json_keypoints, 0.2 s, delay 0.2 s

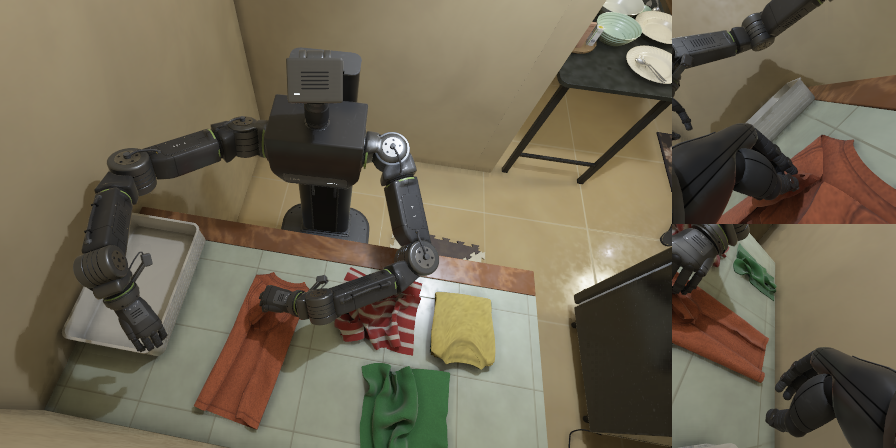R 634 -283 1062, 20 -14 -97, 59 81 0, 20, tips 13 23 105, 18 56 105, 3 55 105, -11 56 102, -23 58 91. L 484 -72 910, -7 -34 -94, 15 93 -34, 0, tips 13 -33 105, 18 -44 106, 3 -42 106, -11 -38 102, -23 -40 92. Base. Camera 752 119 1909, -46 -4 -89, -12 99 2
{"right": {"points": [610.4, -265.3, 1178.1, 622.3, -298.6, 1061.7, 645.9, -266.6, 1061.8], "thumb": [12.5, 23.2, 104.7], "index": [17.6, 55.9, 105.5], "middle": [3.3, 55.3, 105.4], "ring": [-10.8, 56.3, 102.4], "little": [-23.2, 58.0, 91.5]}, "left": {"points": [492.8, -31.2, 1022.6, 485.9, -62.4, 906.5, 483.0, -81.0, 913.4], "thumb": [12.9, -32.6, 105.3], "index": [18.4, -44.1, 106.0], "middle": [3.5, -42.1, 105.5], "ring": [-10.8, -38.0, 101.8], "little": [-23.1, -39.6, 92.0]}, "base": [0.0, 0.0, 0.000]}

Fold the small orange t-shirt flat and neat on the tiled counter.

{"right": {"points": [610.4, -265.3, 1178.1, 622.3, -298.7, 1061.7, 646.1, -266.4, 1061.8], "thumb": [12.5, 22.8, 104.6], "ring": [-10.8, 55.6, 102.5], "little": [-23.2, 58.0, 91.4]}, "left": {"points": [492.0, -27.0, 1018.6, 485.6, -58.1, 902.4, 482.0, -76.5, 909.3], "thumb": [15.0, -58.3, 93.5], "index": [16.7, -29.1, 99.8], "middle": [3.4, -35.5, 101.9], "ring": [-10.8, -38.7, 102.2], "little": [-23.1, -40.5, 91.9]}, "base": [0.0, -0.1, -0.001]}
